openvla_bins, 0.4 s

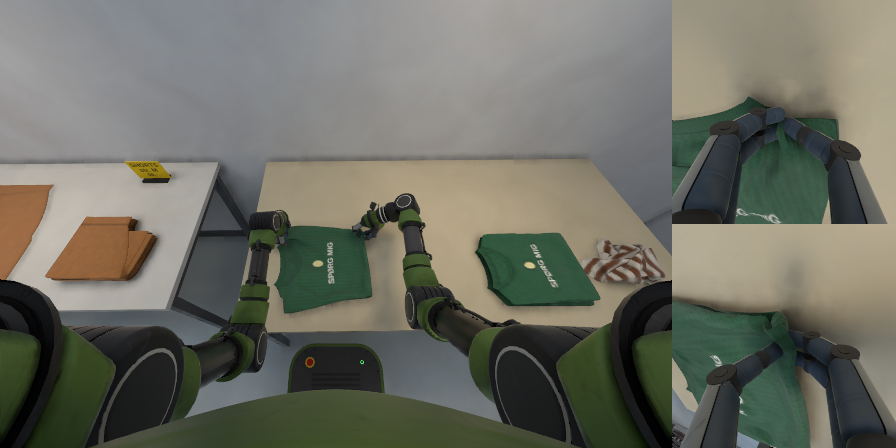R 99 46 954, -34 51 79, 94 16 30, 0, tips 0 -8 142, 12 9 145, -12 9 145. L -209 58 958, 0 54 84, 18 -83 53, 0, tips 0 7 142, 12 -7 144, -12 -8 144. Base. Head 0 57. Camera 1661, 0 -54 -84

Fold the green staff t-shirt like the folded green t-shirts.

128 128 128 128 128 128 0 128 128 128 128 128 128 128 128 128 129 118 99 128 132 134 0 128 128 128 128 128 128 128 128 128 128 128 128 128 128
